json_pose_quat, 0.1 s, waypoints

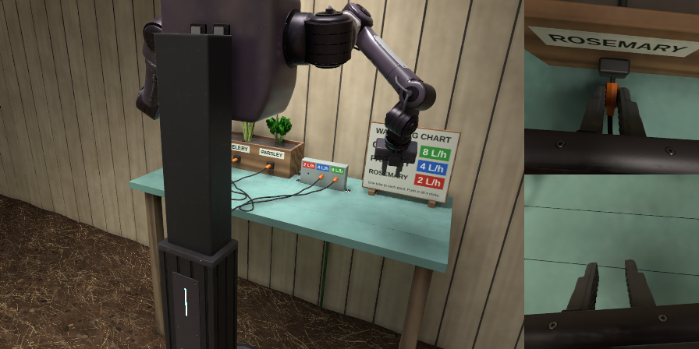R 385 -357 1020, 52 9 -85, 18 -98 0, 28. L 599 515 879, 51 0 -86, 1 -100 0, 13. Base. Camera -747 -494 1394, 83 43 -35, 47 -88 3
{"right": {"position": [0.385, -0.357, 1.020], "rotation": [0.024, -0.958, -0.087, -0.272], "gripper": 0.028}, "left": {"position": [0.599, 0.515, 0.879], "rotation": [0.001, 0.964, 0.003, 0.267], "gripper": 0.013}, "base": [0.000, 0.000, 0.000]}

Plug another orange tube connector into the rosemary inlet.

{"right": {"rotation": [0.021, -0.958, -0.082, -0.274]}, "left": {"position": [0.602, 0.515, 0.879], "rotation": [-0.001, 0.964, 0.007, 0.265], "gripper": 0.000}, "base": [0.000, 0.000, -0.001]}
